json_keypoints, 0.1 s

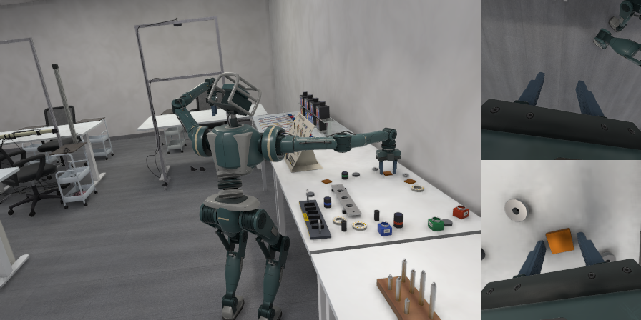R 362 -715 15, 1 0 -100, 41 -91 0, 56. L 440 380 317, -1 0 -100, -93 -37 1, 56. Base. Camera -1496 -888 747, 82 47 -32, 46 -88 -11
{"right": {"points": [360.6, -715.1, 135.0, 346.3, -680.1, 14.9, 377.1, -749.5, 15.1]}, "left": {"points": [441.1, 380.5, 437.1, 404.9, 366.4, 317.4, 475.4, 394.2, 316.8]}, "base": [0.0, 0.0, 0.000]}

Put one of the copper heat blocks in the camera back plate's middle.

{"right": {"points": [360.5, -715.1, 135.0, 354.3, -698.4, 14.9, 368.9, -731.3, 15.0]}, "left": {"points": [441.3, 380.7, 436.9, 405.0, 366.5, 317.2, 475.5, 394.3, 316.6]}, "base": [-0.1, 0.0, 0.000]}
